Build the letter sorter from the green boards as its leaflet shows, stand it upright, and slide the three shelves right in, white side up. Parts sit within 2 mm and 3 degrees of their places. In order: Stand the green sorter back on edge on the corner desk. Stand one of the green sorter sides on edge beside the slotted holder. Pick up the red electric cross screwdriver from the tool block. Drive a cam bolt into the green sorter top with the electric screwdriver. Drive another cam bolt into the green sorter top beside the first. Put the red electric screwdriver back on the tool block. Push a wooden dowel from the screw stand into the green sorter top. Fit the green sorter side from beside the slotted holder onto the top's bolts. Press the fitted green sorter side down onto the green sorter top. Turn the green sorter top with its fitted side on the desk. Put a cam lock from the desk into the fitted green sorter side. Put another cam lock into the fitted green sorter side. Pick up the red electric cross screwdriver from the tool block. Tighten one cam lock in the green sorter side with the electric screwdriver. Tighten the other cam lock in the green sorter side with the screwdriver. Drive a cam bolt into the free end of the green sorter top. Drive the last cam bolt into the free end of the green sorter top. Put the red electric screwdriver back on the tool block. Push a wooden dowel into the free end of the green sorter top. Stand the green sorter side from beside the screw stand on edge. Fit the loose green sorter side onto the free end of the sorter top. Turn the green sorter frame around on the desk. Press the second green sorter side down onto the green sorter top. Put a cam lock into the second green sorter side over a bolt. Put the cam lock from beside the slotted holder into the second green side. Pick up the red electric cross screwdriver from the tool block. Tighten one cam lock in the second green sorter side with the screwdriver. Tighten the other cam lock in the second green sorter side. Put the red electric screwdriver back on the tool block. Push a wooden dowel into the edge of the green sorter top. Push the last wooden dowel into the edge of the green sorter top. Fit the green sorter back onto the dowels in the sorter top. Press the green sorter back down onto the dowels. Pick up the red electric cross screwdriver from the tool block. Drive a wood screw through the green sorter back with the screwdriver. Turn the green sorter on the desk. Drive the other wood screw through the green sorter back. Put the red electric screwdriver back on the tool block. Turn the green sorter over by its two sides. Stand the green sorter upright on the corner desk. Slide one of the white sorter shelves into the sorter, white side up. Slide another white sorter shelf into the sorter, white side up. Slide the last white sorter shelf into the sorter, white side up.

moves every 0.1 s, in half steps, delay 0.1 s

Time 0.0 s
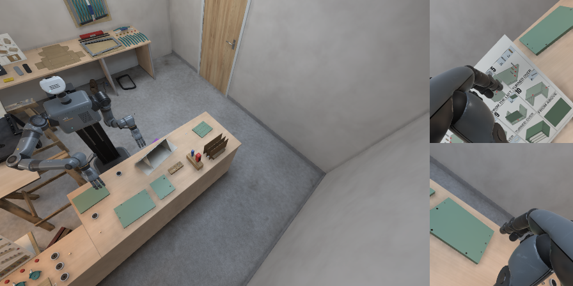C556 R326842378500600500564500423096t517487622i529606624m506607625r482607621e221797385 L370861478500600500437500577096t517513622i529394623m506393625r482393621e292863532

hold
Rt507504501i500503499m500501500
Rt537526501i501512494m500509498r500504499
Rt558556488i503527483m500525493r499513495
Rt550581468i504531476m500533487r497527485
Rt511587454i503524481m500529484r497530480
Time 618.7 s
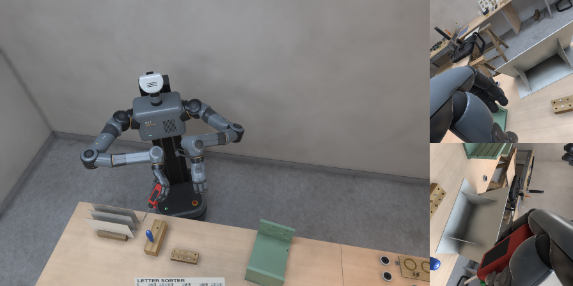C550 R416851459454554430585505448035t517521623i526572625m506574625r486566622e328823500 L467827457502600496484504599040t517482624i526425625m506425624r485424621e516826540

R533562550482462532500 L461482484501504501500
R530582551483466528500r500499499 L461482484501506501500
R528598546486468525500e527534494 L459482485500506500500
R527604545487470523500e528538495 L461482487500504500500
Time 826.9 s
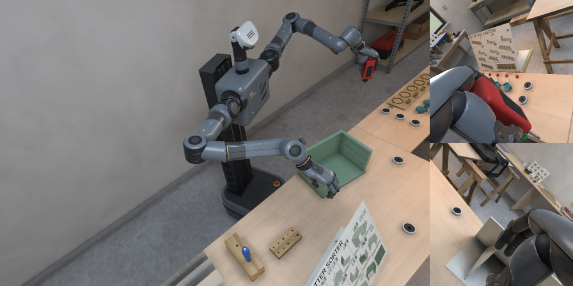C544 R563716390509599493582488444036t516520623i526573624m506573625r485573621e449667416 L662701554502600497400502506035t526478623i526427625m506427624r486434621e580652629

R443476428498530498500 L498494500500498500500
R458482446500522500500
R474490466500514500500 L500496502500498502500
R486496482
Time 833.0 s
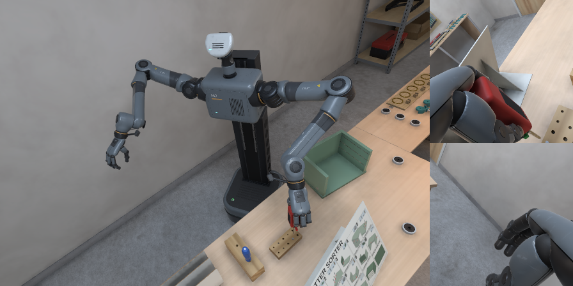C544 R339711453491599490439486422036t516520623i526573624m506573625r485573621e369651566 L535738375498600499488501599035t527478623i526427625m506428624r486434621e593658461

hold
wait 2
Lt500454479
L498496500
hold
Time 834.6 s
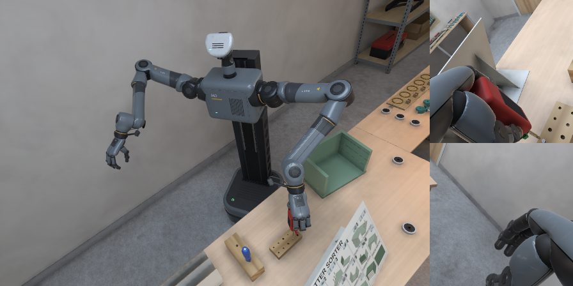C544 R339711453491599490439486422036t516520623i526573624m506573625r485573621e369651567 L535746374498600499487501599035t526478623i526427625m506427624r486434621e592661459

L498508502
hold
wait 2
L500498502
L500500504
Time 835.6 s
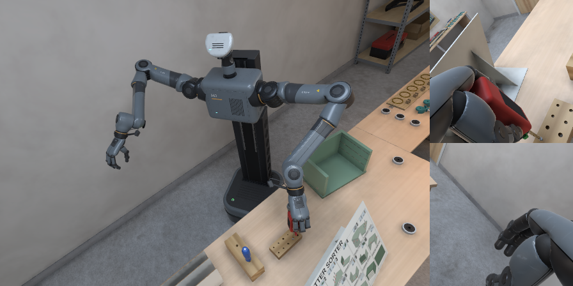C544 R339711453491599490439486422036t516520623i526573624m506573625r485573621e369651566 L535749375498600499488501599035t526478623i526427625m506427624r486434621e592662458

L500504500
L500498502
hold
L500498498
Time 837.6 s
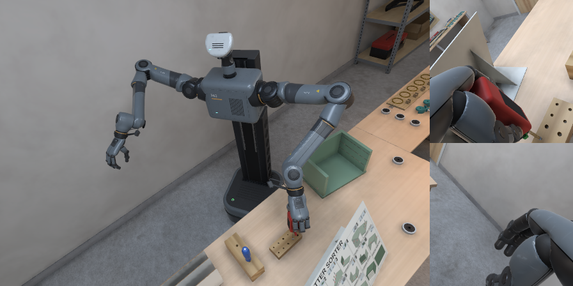C544 R339711453491599490439486422036t516520623i526573624m506573625r485573621e369651567 L535748375498600499487501599035t526478623i526427625m506427624r486434621e592661458

L500456500
L500450502
L500448502
L500466500
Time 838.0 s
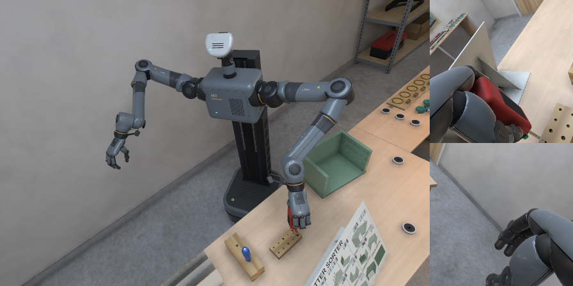C544 R339711453491599490439486422036t516520623i526573624m506573625r485573621e369651566 L535740375498600499488501599035t526478623i526427625m506427624r486434621e593659460

L500488500
L500496500
hold
R502500500t500498500i500502500m500502500r500502500 L498496500
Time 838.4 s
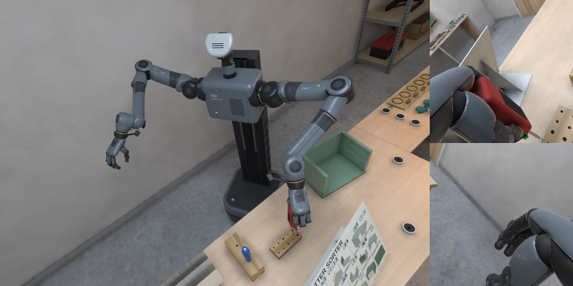C544 R339711453491599490439486422036t516520623i526573624m506573625r485573621e369651567 L535737375498600499488501599035t526478623i526427625m506427624r486434621e594658462

R516502492500498500500 L500486490502496502500
R532504480 L500474476506492504500
R554510464502496498500 L502462460510486506500
R572514451502494498500 L502450448514482506500
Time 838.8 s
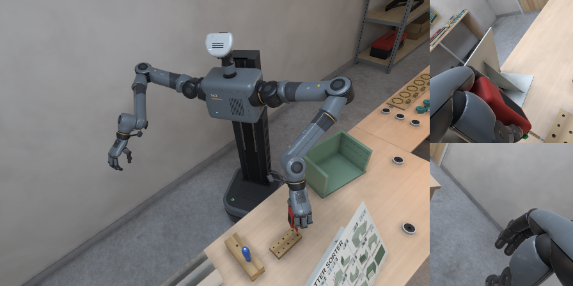C544 R346712448492599490441487420040t516518623i526575624m506575625r485575621e365660564 L535732370495600503481496598035t526478623i526427625m506427624r486434621e592658459

R584516443502492498500 L499440440518478508500
R589518439504492498500 L497434434522474512500
R593516437504490498500 L497440438524470516500
R595516437502490498500 L496450446528468520500
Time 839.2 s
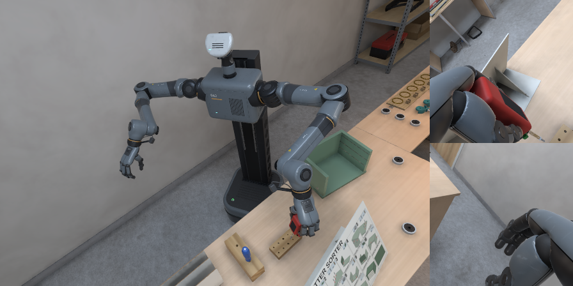C544 R363716437494599492445490417040t516518623i526575624m506575625r485575621e360677554 L535721358486598515467481592035t526478623i526427625m506427624r486434621e586659451

R595516439502492498500 L494472466530468524500
R593516439502492498500e509542408 L490492484530470526500e462502468
R591516441502490498500 L486502494528472528500
R593514441502490498500 L482502498528472528500
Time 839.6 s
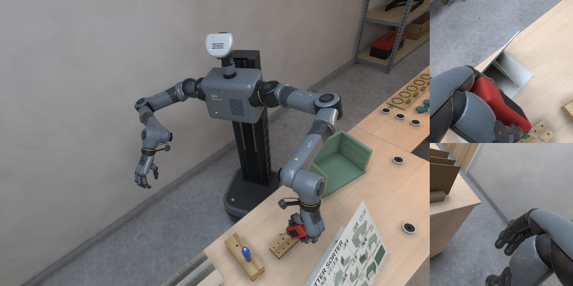C544 R386720422496600494451493413040t516518623i526575624m506575625r485575621e362692528 L531716352459585533453450572035t526478623i526427625m506427624r486434621e575660440

R593516439502492498500 L474500500528474530500
R591516439502492498500 L468496498528476534500
R591516439502492498500 L462490498526476536500
R593516441502492498500e547508418 L456488500526478536500
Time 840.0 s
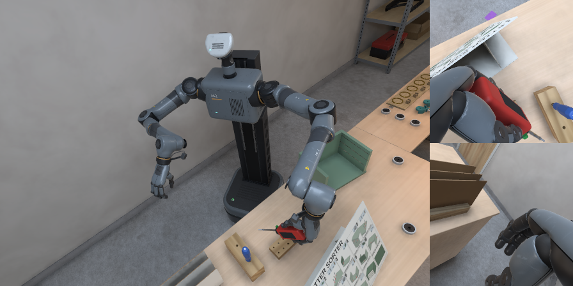C544 R404723410497600496456495410040t516518623i526575624m506575625r485575621e368696513 L524715352436567538456427552035t526478623i526427625m506427624r486434621e570663436

R593516441502490498500e551504422 L456496508524480538500
R591516441502490498500e557504426 L460510516522482540500
R593516441502492498500e563502429 L468526528522484544500
R593514441500492498500e565498435 L474536536520484544500
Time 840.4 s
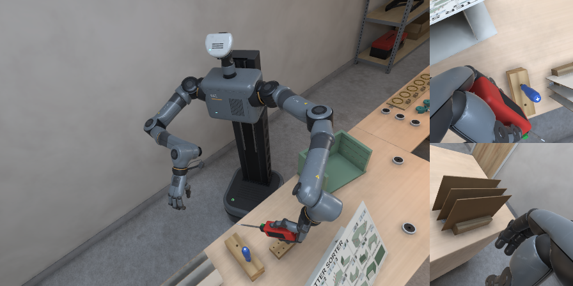C544 R425727397498600499462498407040t516518623i526575624m506575625r485575621e380698495 L514715354415537537474409532035t526478623i526427625m506427624r486434621e568667434

R586514445500492498500e566498443 L482542540516486540500
R574512453500492498500e560496453 L488542540512488534500
R552508466500494498500 L490534532510492526500
R532506478 L492522522506496516500
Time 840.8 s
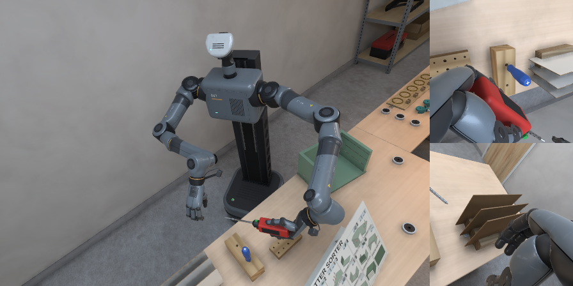C544 R445730385499600500468500405040t516518623i526575624m506575625r485575621e397697480 L509724362405504530501402518035t525478623i526427625m506427624r486434621e576674439

R514504490 L496512512502498508500
hold
hold
R498498502500500498500
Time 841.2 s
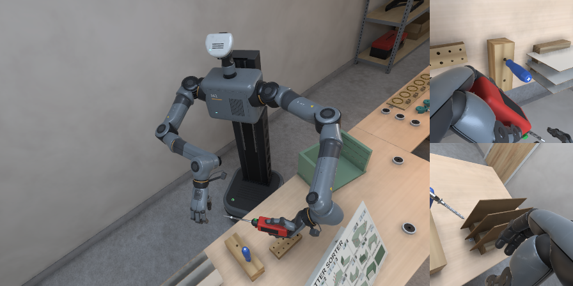C544 R446731383499600500468500405040t516518623i526575624m506575625r485575621e399697479 L509726364404500529505402517035t525478623i526427625m506427624r486434621e577675440

hold
L500498502
hold
B495500500
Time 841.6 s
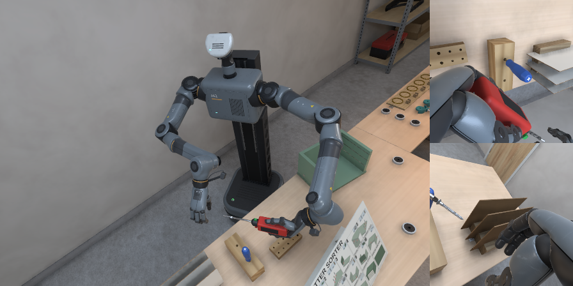C544 R446731383500600500468500405040t516518623i526575624m506575625r485575621e399697480 L509726364404500529505402517035t525478623i526427625m506427624r486434621e577675440

B487500501
B477500502
B468500502
B459500502
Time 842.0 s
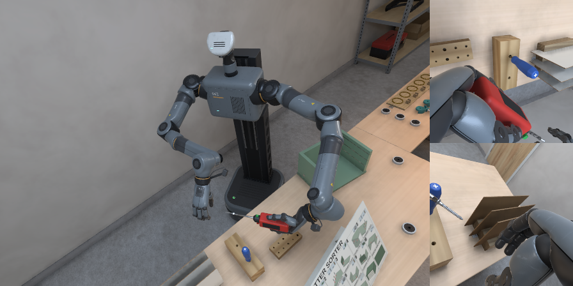C544 R450731391500600500468500405040t516518623i526575624m506575625r485575621e403697488 L513726372404500529505401517035t525478623i526427625m506427624r486434621e581675448

B451500503
B446500503
B441500504
B436500504
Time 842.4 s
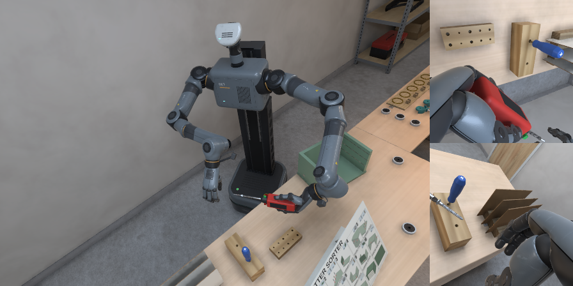C544 R459731410500600500469500405040t516518623i526575624m506575625r485575621e410697503 L522726391404500528504402517035t525478623i526427625m506427624r486434621e588675464

B433500504
B433500504
B432499504
B433499504
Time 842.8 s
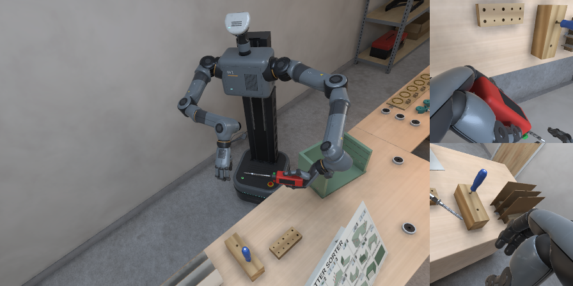C544 R474730440500600500470500404040t516518623i526575624m506575625r485575621e425697535 L537726422404500526504402517035t525478623i526427625m506427624r486434621e604675499

Li497531489m500517493 B436500503
B441500501
B445500502
B452500503
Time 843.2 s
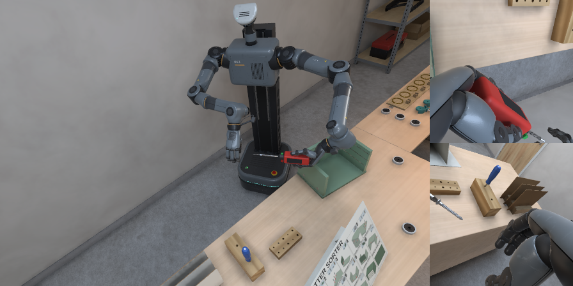C544 R484730462500600500471500404040t516518623i526575624m506575625r485575621e433697553 L548725444403500526504402517035t525478623i526427625m506427624r486434621e612675519

B460500502
B468500502
B477500501
B487500501
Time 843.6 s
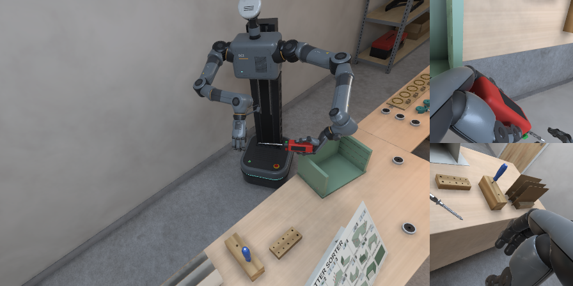C544 R492730478500600500472500404040t516518623i526575624m506575625r485575621e441697572 L555725461403500525504402517035t525478623i526427625m506427624r486434621e621675539

B495500501
B500500507
B501500518
R502500500 B500500532
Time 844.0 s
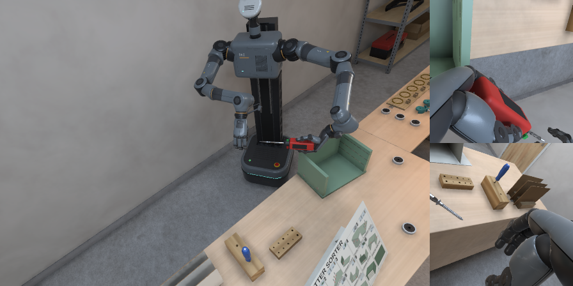C544 R495731477500600500474500403040t516518623i526575624m506575625r485575621e443697571 L559726462403501523503402517035t525478623i526427625m506427624r486434621e623675542

L506496504 B500500544
R508496504 L508496506 B500500553
B500500560
R502500500500498500500 L502498500 B500500566
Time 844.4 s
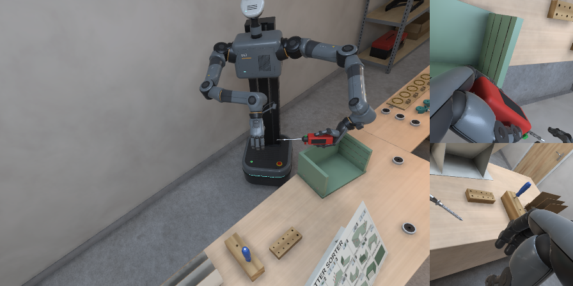C544 R521731474500600500489500401040t516518623i526575624m506575625r485575621e454697558 L586726469400500508501402517035t525478623i526427625m506427624r486434621e637675558

B500500572
B500500576
B500500578
B500500577
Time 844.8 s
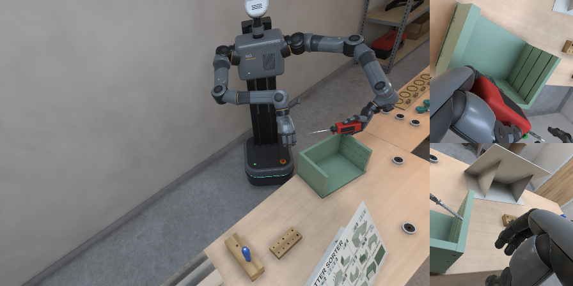C544 R553731475500600500510500400040t516518623i526575624m506575625r485575621e468697546 L618726482401500488497402517035t525478623i526427625m506427624r486434621e648675576

B500500576
B500500572
B500500566
B500500559
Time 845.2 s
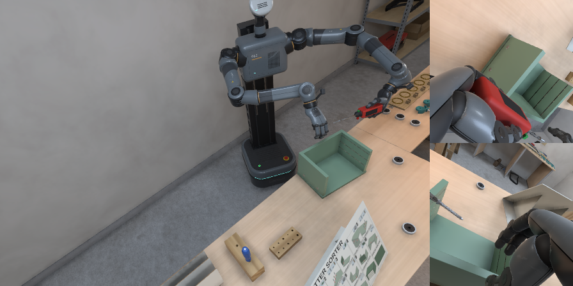C544 R589731484500600500532500405040t516518623i526575624m506575625r485575621e491697534 L651726506406500466494402516035t525478623i526427625m506427624r486434621e659675605

B500500550
R496498500 L496498500 B500500540
B500500529
R494500498 L494498498 B500500517
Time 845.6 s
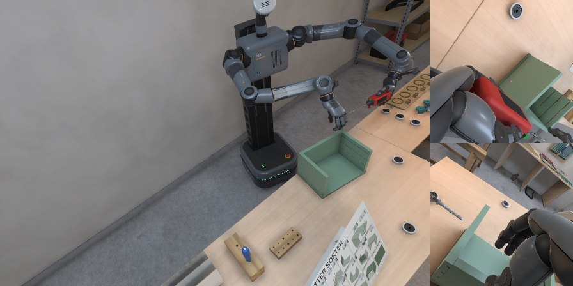C544 R610730494500600500545500411040t516518623i526575624m506575625r485575621e507697529 L668726525412500453492402515035t525478623i526427625m506427624r486434621e662675625

R494500498500502500500 L494498496
hold
hold
hold
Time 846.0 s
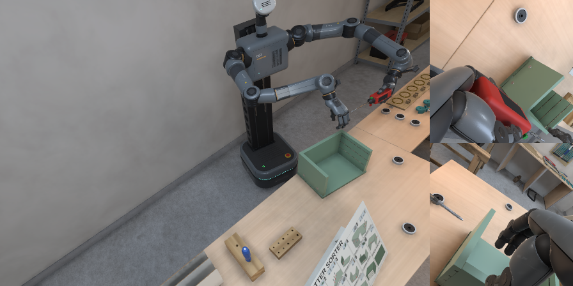C544 R612731495500600500546500411040t516518623i526575624m506575625r485575621e510697529 L669726527413500451491402515035t525478623i526427625m506427624r486434621e663675629

hold
R500500502 L500500500
R498506500 L496510496t503455479
R496512498e500504500 L492526492e498526492
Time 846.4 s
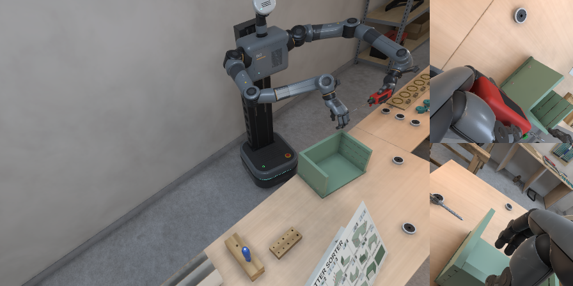C544 R612731495500600500546500411040t516518623i526575624m506575625r485575621e510697529 L669727526413500451491402515035t526478623i526427625m506427624r486434621e663676628

R496520498 L492554492
R498526498 L498580498
R498530498 L500594500e492562478
R496532498 L500600502500500500500e488564470
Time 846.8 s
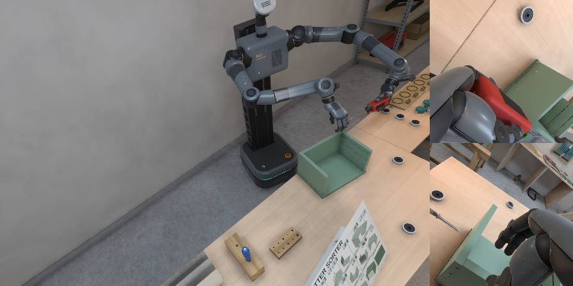C544 R611736495500600500546500411040t516518623i526575624m506575625r485575621e509699529 L669743525412500452491402515035t527478623i526427625m506427624r486434621e661687625

R496530498 L498594502
R496524498 L498580502
R496518498 L498560502
R498510500 L498536500
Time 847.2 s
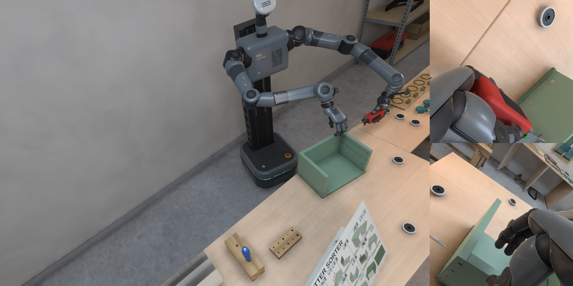C544 R611742494500600500546500411040t516518623i526575624m506575625r485575621e509701530 L668760525412500452492402515035t527478623i526427625m506427624r486434621e658695619

R498504502 L498516500
hold
L500498502
hold
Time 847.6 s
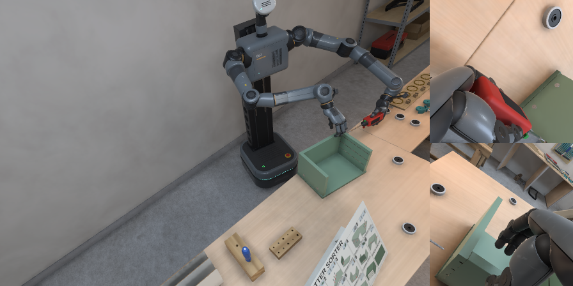C544 R611743494500600500546500411040t516518623i526575624m506575625r485575621e509702530 L668763525412500452491402515035t527478623i526427625m506427624r486434621e657698617

L500498500
hold
R500498500
Lt500455479m500516493
hold
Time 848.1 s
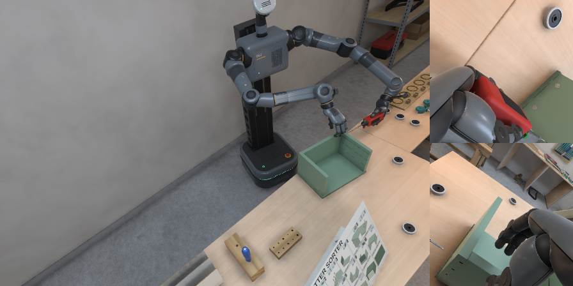C544 R611743494500600500546500411040t516518623i526575624m506575625r485575621e509702530 L668763525412500452491402515035t527478623i526427625m506427624r486434621e657698617

hold
R498518502t501505501i500496500m500495500r500495500
R498538504
R498552504t500501500i500499500m500499500
